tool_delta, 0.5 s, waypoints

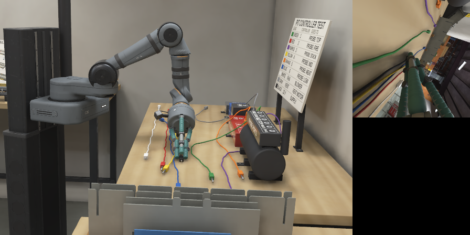R 33 466 1415, 1 50 -87, 87 -44 -24, 16. Base. Camera 1347, 1 23 97, 100 -3 0

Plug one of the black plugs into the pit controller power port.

R505533411518519523484 B500500500
